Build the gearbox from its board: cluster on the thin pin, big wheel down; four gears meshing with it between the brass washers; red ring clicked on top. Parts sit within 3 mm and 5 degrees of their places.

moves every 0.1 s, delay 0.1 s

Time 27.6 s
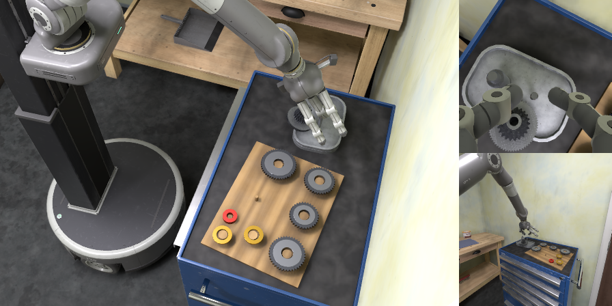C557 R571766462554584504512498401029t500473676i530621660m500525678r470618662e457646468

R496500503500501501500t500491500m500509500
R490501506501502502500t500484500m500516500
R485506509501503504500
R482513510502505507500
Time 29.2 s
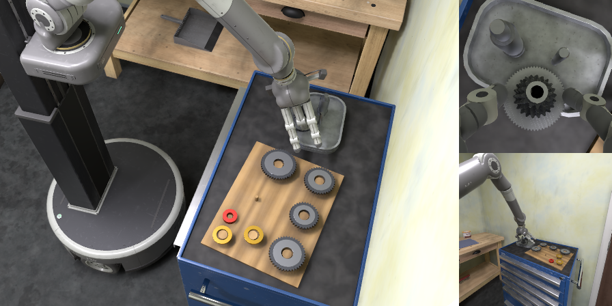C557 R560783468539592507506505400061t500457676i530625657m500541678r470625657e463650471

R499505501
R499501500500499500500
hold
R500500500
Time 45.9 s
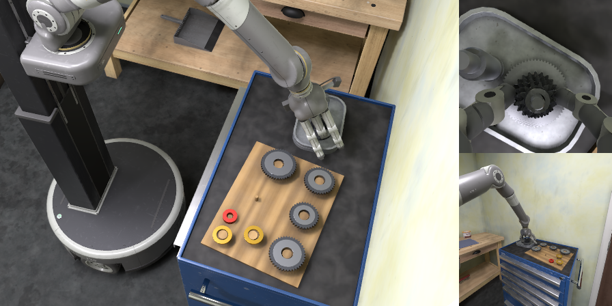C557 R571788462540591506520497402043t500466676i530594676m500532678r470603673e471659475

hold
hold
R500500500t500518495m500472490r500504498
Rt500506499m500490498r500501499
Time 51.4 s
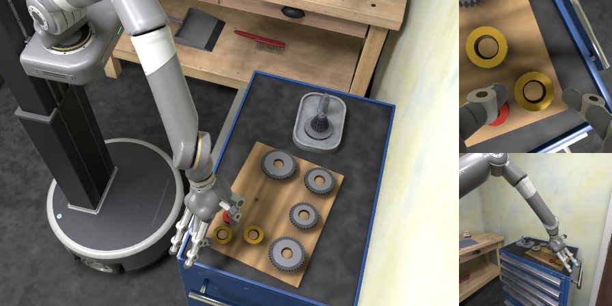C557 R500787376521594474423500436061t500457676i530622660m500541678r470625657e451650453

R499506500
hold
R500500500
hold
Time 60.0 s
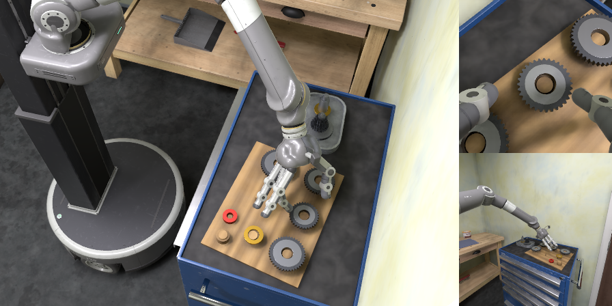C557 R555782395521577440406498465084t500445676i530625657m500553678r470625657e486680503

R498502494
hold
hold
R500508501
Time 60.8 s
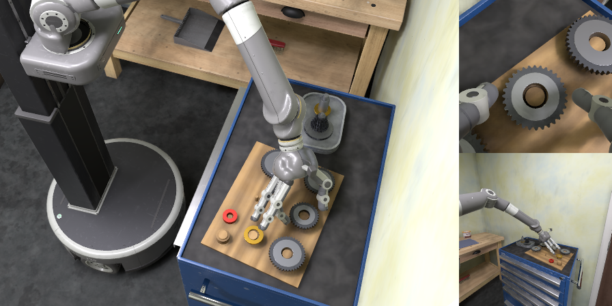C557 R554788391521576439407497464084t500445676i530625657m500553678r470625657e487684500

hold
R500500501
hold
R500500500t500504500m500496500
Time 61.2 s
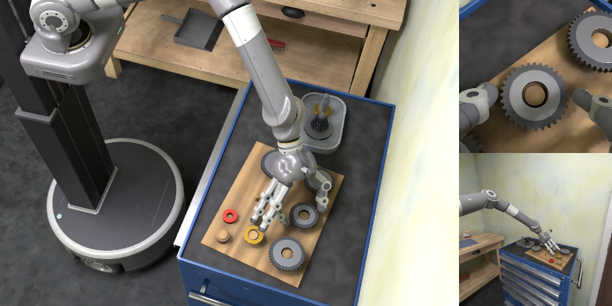C557 R554790391522576439407498464084t500445676i530625657m500553678r470625657e488685500

R500500499t500512500m500488500
hold
R501500499t500512500m500489500
Rt500504499i500499501m500492498r500498501
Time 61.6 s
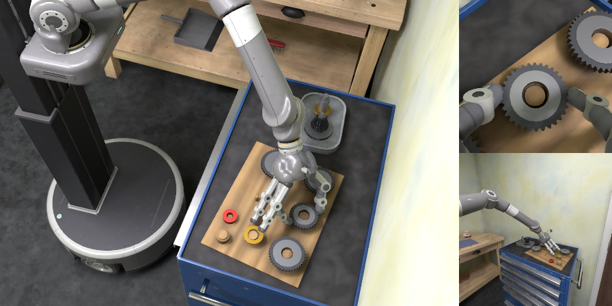C557 R554790390522576439407498464070t500453676i530625657m500546679r470625657e488685499

Rt500512498i500496504m500477495r500494505
Rt500521495i500492507m500464490r500493506
Rt500523495i500491507m500464490r500492506
Rt500525494i500492507m500462489r500492506
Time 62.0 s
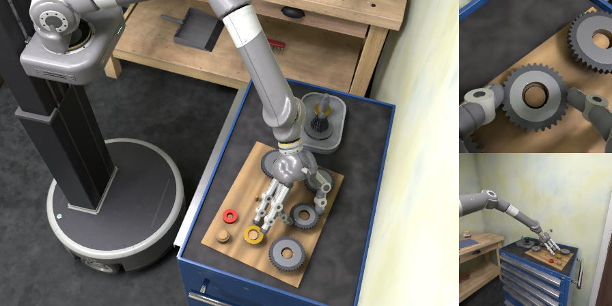C557 R554790390522576439407498464067t500454676i530620661m500544678r470619662e488685499

Ri500492506r500492506
Ri500492505r500492505
R499497500i500492505r500492505
R499494500i500493504r500492505
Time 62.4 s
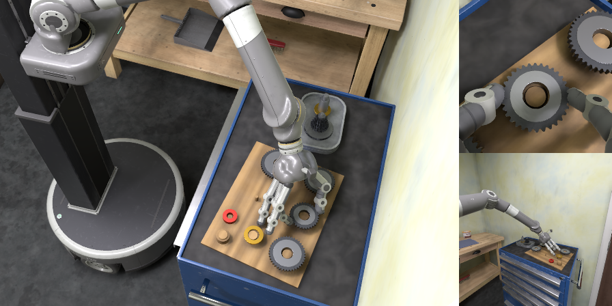C557 R554790390522576439407498464066t500454676i530609669m500544678r470609669e488685499

R500489500i500493504r500492505
R501485503i500493504r500492504
R503482516e496489514
R506483531i500496502r500496502e495489525
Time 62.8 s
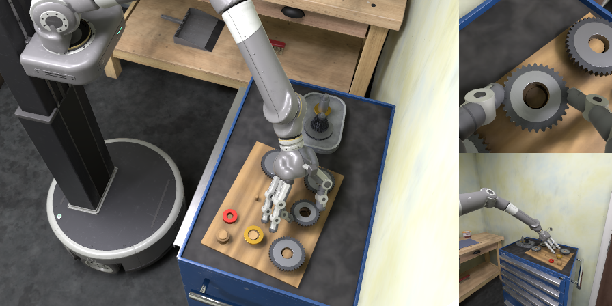C557 R554785391522576439407498464066t500454676i530601674m500544678r470599674e487683500

R509485543r500496502e495493534
R511486548
R511487549500499500500i500498501
R511488549500498500500
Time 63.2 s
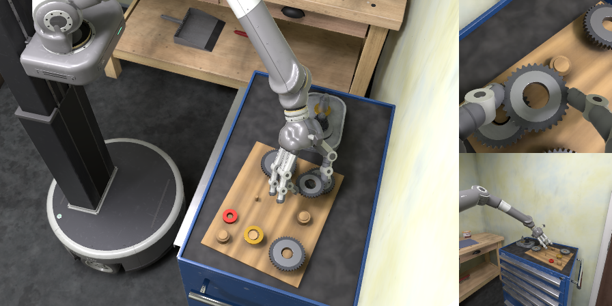C557 R559779411522576439407498463066t500454676i530598675m500544678r470595676e485679514

R510489549499498500500
R511490549499498500500
R511491550500498501500
R510490549500498501500
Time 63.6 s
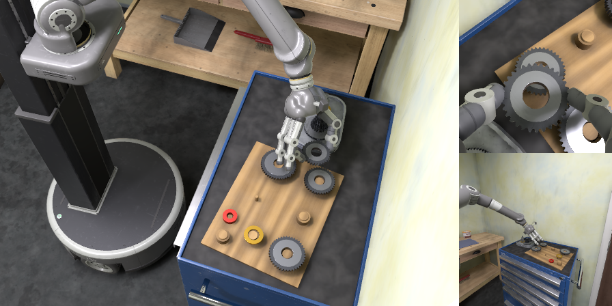C557 R564774432524576439408498460066t500454676i530597676m500544678r470594677e481678530

R510490549500498500500
R511492550500498500500
R512492549500498500500e489502522
R512493549500498500500
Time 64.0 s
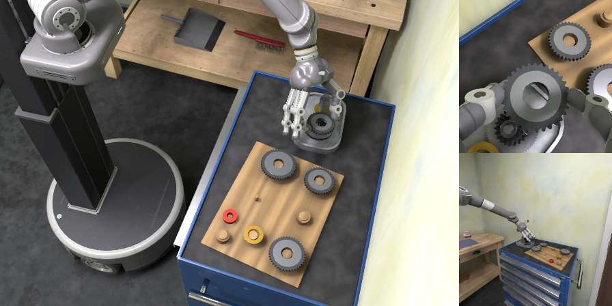C557 R570771455526576440410497458066t500454676i530597676m500544678r470594677e475679544

R510494548
R509497546500499500500
R508501535
R505503521
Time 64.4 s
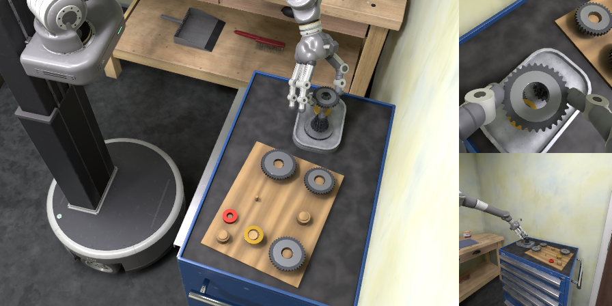C557 R575769475527576441410497456066t500454676i530597676m500544678r470594677e471682553

R502502508
R500500502
hold
hold
R500504500501499500500
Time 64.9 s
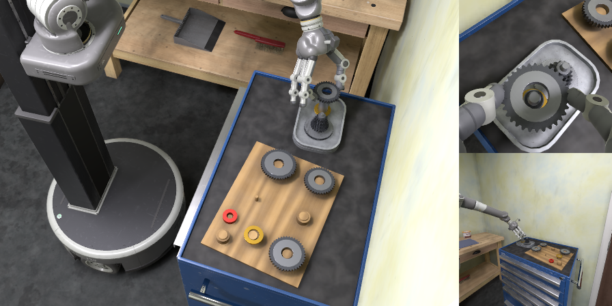C557 R576770479527576441410497456066t500454676i530597676m500544678r470594677e470685555

R500510500
R500513500
R500514501
R500515500
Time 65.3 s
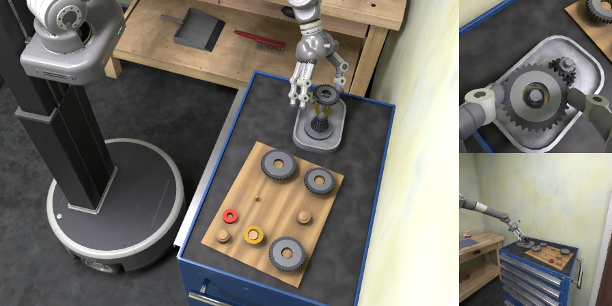C557 R576774479527576442411498455066t500454676i530597676m500544678r470594677e471686555

R499516500
R499516500
R500516500
R500516500
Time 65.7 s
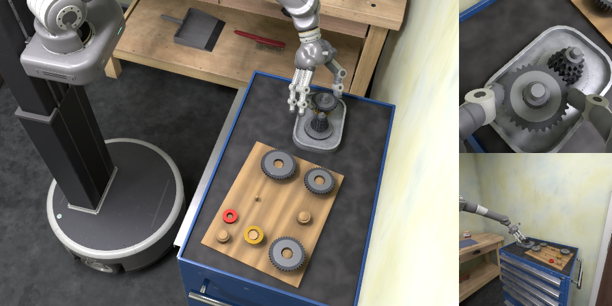C557 R576782479527576441411498455066t500454676i530597676m500544678r470594677e473691555

R499516500
R499510500
hold
hold
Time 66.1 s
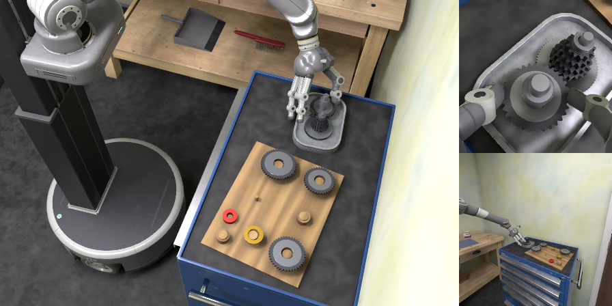C557 R576789479527576441411498455066t500454676i530597676m500544678r470594677e474695555

hold
hold
R500500500t500512498m500480496
R500501500t500501500m500499500
Rt500499500m500501500
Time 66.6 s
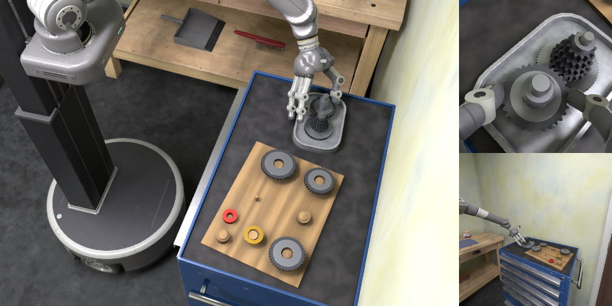C557 R576789479528576442411498455067t500454676i530597676m500544678r470594677e474695555

Rt500497500m500502500
Rt500496500m500503500
Rt500494500i500508496m500505500r500509496
Ri500516490m500505500r500517491
R500496500t500493500i500516490m500506500r500523486
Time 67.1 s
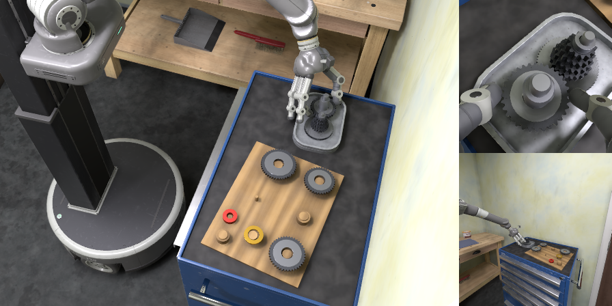C557 R576789479528576441411498455077t500449676i530601674m500550678r470599675e474695555

R500489500t500493500i500515490m500506500r500519487
R498483493500499500500t500494500i500513490
R496481479500498500500i500510492r500507494
R495483466500496500500r500504496
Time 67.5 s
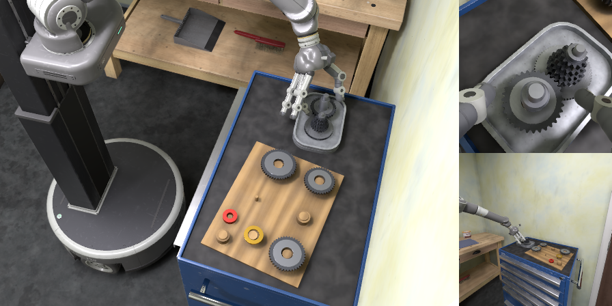C557 R575783477528576442411498454091t500442676i530620661m500556678r470621661e473692554

R494488457500494500500r500503497
R493493452500492500500r500504496
R493496451500490500500i500501499
R493497452501489500500
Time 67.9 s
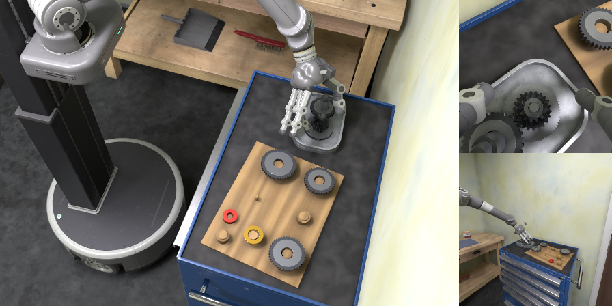C557 R573779458534576445417497445092t500441676i530624658m500556678r470621661e475681545

R493498451501489500500
R493500452501490499500
R493502453501490499500
R493503455500490500500
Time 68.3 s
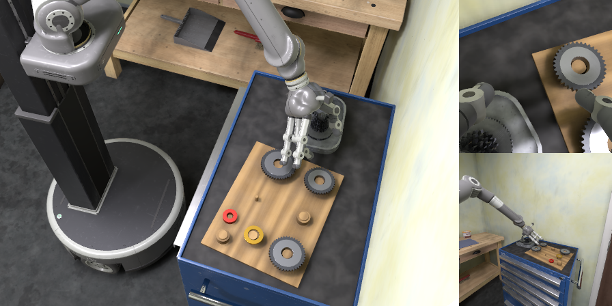C557 R569779437543576452427498432092t500441676i530625657m500556678r470621660e478667521

R493504456500491500500
R494506462501492500500
R497508473501494500500
R498507484500496499500
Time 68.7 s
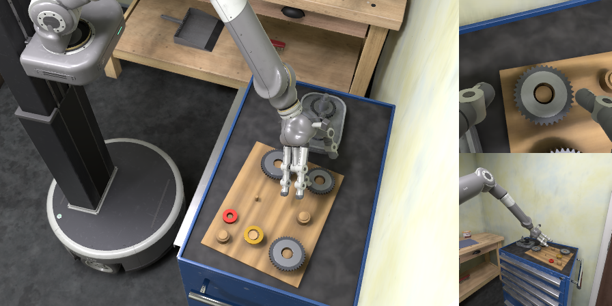C557 R566781419549576458436498423092t500441676i530625657m500556678r470621660e476660494

R499505495
hold
hold
hold
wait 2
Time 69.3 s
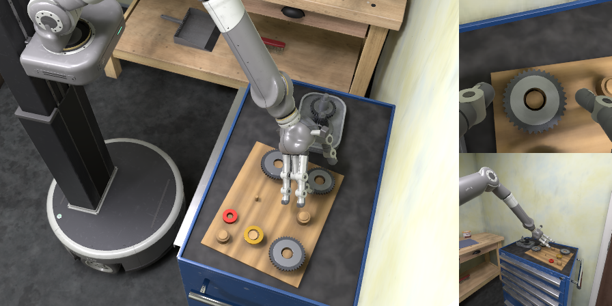C557 R566783416550576459438498421092t500441676i530625657m500556678r470621660e475660486

R499500499
R499501499
hold
hold
R500507501500501501500
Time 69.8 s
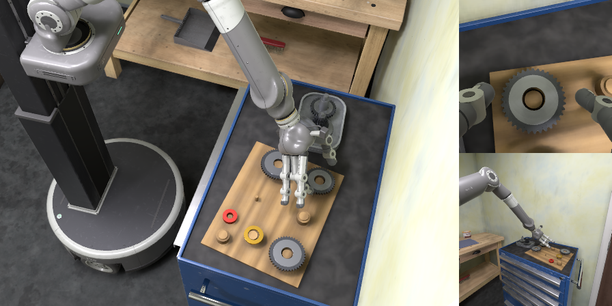C557 R566783416550576459438498421092t500441676i530625657m500556678r470621660e475661486

R500515502
R500516501
R499512500
R499506500
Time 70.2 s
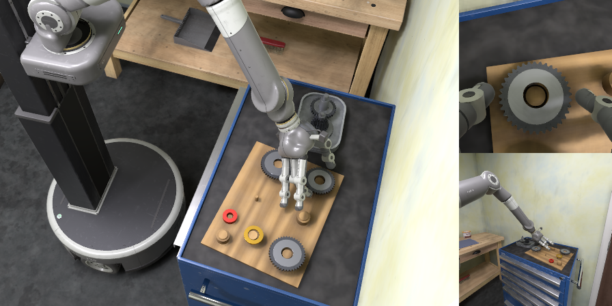C557 R566789416549577458438497422092t500441676i530625657m500556678r470621660e477664487

hold
hold
hold
R501500499t500504500m500496500r500504497
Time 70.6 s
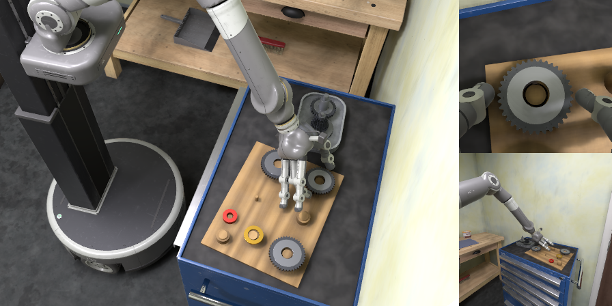C557 R566790416549576458438498422092t500441676i530625657m500556678r470621660e478665486

Rt500511500m500488500
Rt500511500m500488500
Rt500512500m500489500
R500499500t500503500i500499501m500493499r500499500
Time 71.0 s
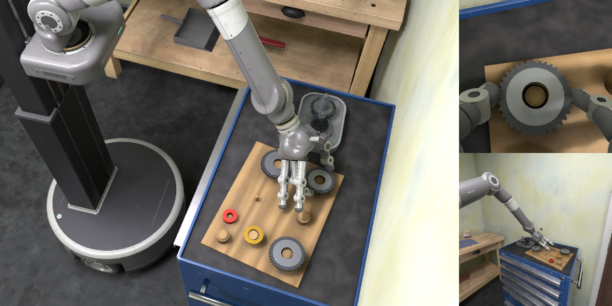C557 R566790416549577458438498422078t500448676i530625657m500550678r470625657e478665486

Rt500511499i500494505m500479497r500494505
Rt500520497i500493506m500465493r500493506
Rt500523496i500492506m500463491r500492506
Rt500526495i500492506m500462490r500492506
Ri500492506m500462490r500492506
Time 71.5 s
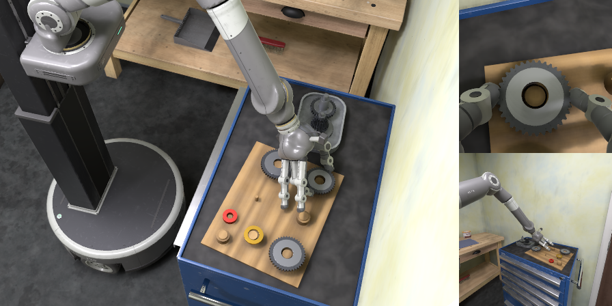C557 R566790416549577458438498422075t500449676i530618662m500548678r470618663e478665486

R500497500i500492505r500492505
R500494500i500492505r500492505
R500488500i500492505r500492505
R500484502i500492505r500492505
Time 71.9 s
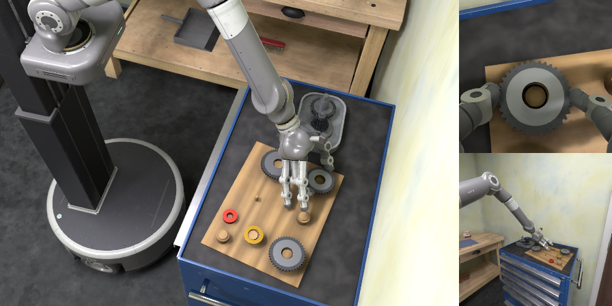C557 R566789416549577458438498422075t500450676i530608669m500548678r470608669e478665486

R501478513500501500500i500492505r500492504
R502475525500503500500i500494503r500493503
R504477536500505500500
R506481542500507500500i500498501r500496502
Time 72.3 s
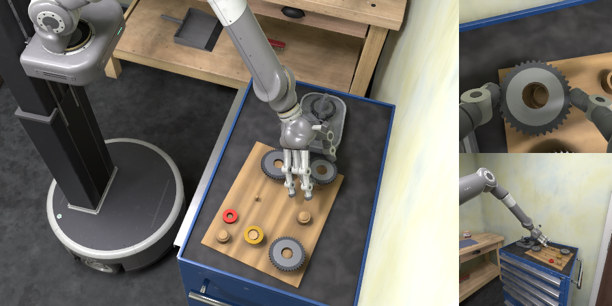C557 R567781421548577458436498423075t500450676i530599675m500548678r470598675e476660494

R506485543500508500500i500497501
R506486544499509500500e498513562
R506487546499510500500e495518562
R506488548499510500500e493524561
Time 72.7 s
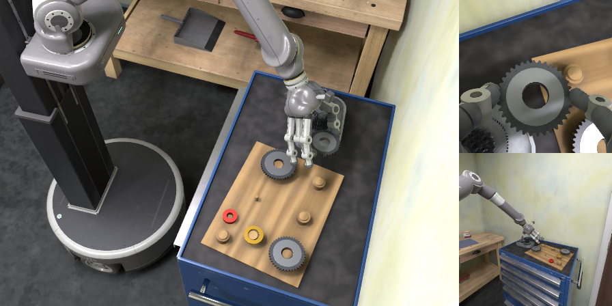C557 R570774440543577453428498431075t500450676i530595676m500548678r470594676e475662520

R507489550499510500500e492527556
R507490550500511500500
R507492549500510500500
R507495547499508500500
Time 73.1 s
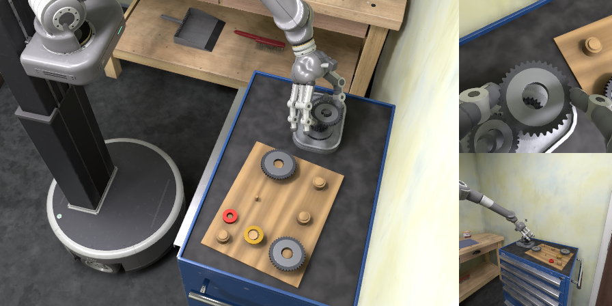C557 R573769461535577447418498443075t500450676i530595676m500548678r470594677e472672543

R505500538499506500500
R503504525500504500500
R502504511500503500500
R500501503
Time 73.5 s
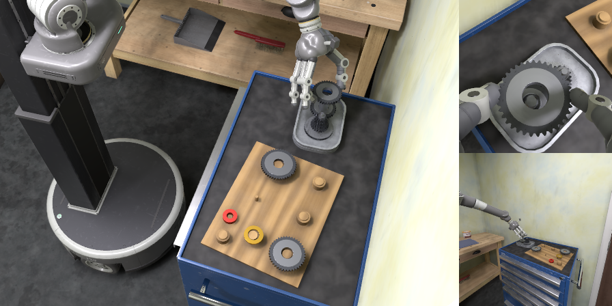C557 R576769478530577443412498452075t500450676i530595676m500548678r470594677e470682554

hold
hold
R499500500
R499505500500499500500
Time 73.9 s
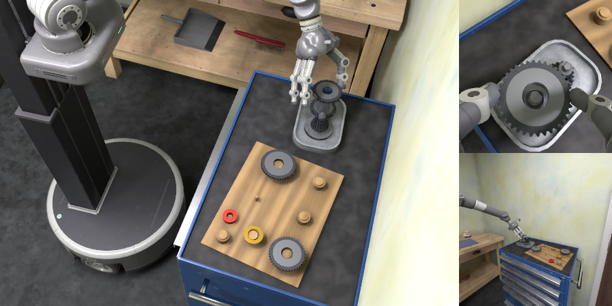C557 R576770479529577443412498453075t500450676i530595676m500548678r470594677e470683555

R499511500499499500500
R499514500
R500516500
R500516499
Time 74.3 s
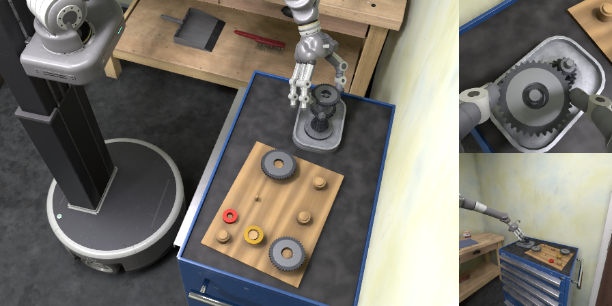C557 R576775479529576442412498452075t500450676i530595676m500548678r470594677e471686555

R499517500
R499517500
R499517500
R500510500
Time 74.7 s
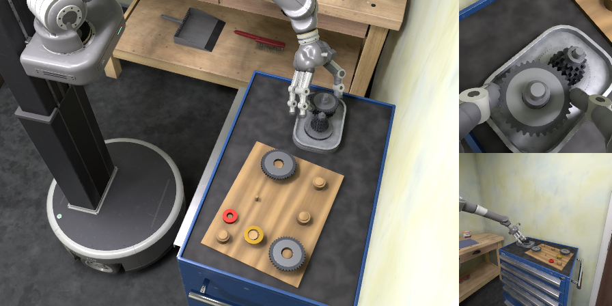C557 R576783479529576442412498452075t500450676i530595676m500548678r470594677e472691556

hold
R499498500
hold
hold
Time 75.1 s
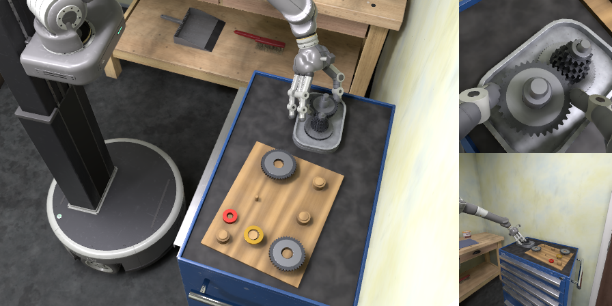C557 R576786479529576442412498452075t500450676i530595676m500548678r470594677e473693555

hold
hold
R500497500
hold
R499498500
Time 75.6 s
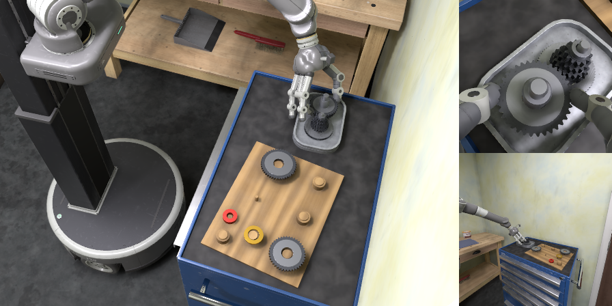C557 R576786479529576442412498452075t500450676i530595676m500548678r470594677e473693555

hold
hold
R500500500t500513499m500480497
R500501500t500501500m500499500
Rt500501500m500499500
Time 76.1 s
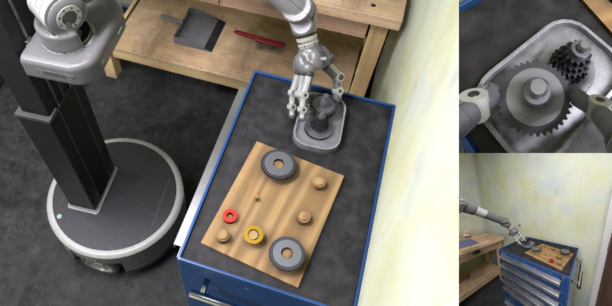C557 R576786479529576442412498452075t500449676i530595676m500548678r470594677e473693555

Rt500501500m500499500
Rt500488500i500529481m500494499r500530481
Rt500494500i500524485m500484498r500525485
R500499500t500501500i500511494r500510494
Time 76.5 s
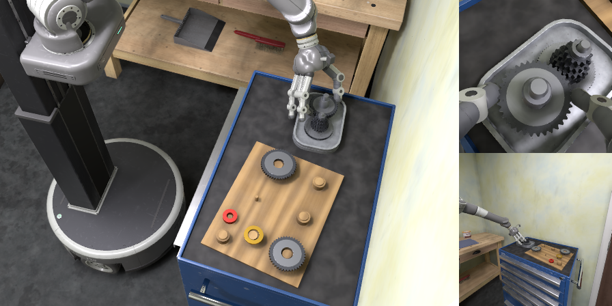C557 R576786479529576442412497452080t500446676i530601673m500549678r470601674e473693555

R500492501i500487508m500497500r500486508
R501484500i500480512m500505500r500481511
R498474489500499500500t500501500m500506500r500485509
R492471474500499500500t500498500i500499501m500509500r500499501
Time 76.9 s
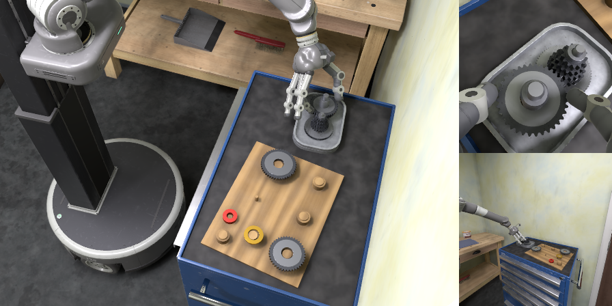C557 R576783479530576442412498452078t500445677i530604671m500546678r470604672e472691555

R488477459500499500500t500494500i500513493m500512500r500513492
R486486451500498500500t500493499i500519488m500509500r500516490
R485493448500497500500i500516489r500516489
R485496448500497500500i500513490r500513491
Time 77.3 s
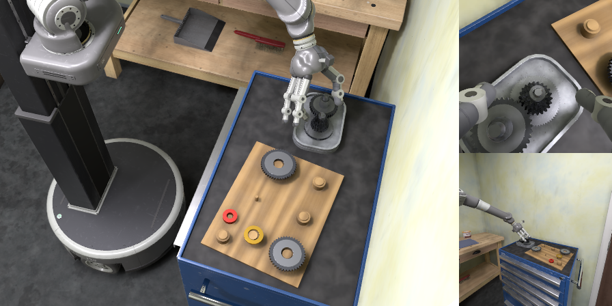C557 R571773463531576443413498450093t500442676i530610668m500558678r470609668e472679548

R484498447500497500500i500509493r500510492
R484500447500496500500t500499500r500506495
R484502447500495500500r500502498
R485503448500495499500t500499500
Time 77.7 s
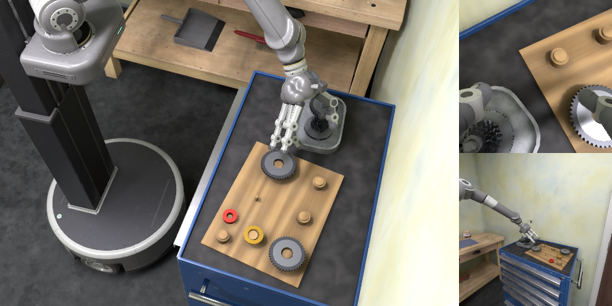C557 R563772439534576445416497445097t500439676i530624658m500560678r470621660e475668532

R485504448500495499500r500505496
R484504448500495500500t500499500
R485504450500495500500r500503497
R486505452500495499500
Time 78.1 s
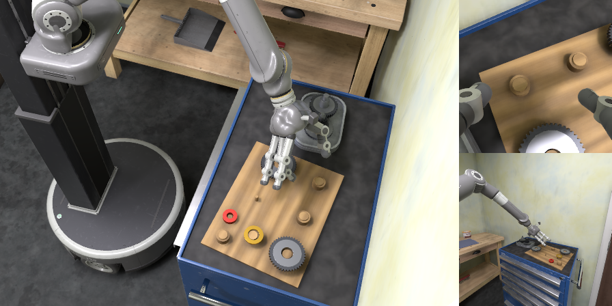C557 R556774416539576447421497439098t500438676i530624657m500560678r470624658e476660508

R486506453500495499500
R486506452501495500500
R485507451501496500500
R485508450500496499500
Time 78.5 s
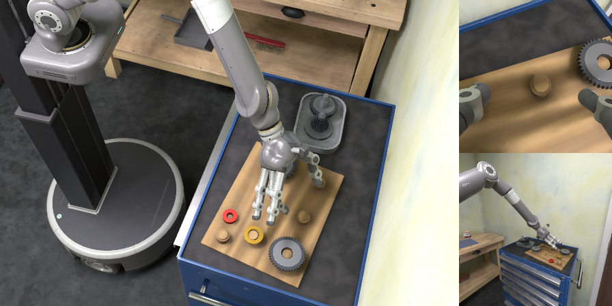C557 R550777395543575450426497433099t500438676i530624657m500560678r470625657e471656480

R485509450500497499500
R485509449501498500500
R488509458501498500500
R491508470
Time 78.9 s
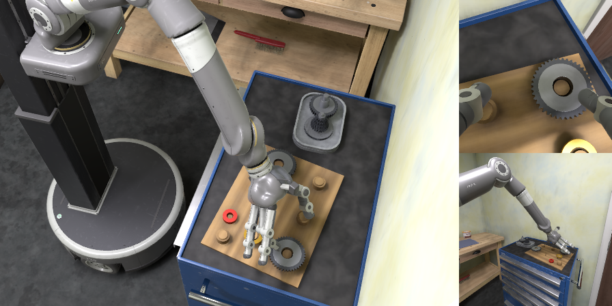C557 R543780372545575452429497430099t500438676i530624657m500560678r470625657e462659456

R494506484500499499500
hold
hold
hold
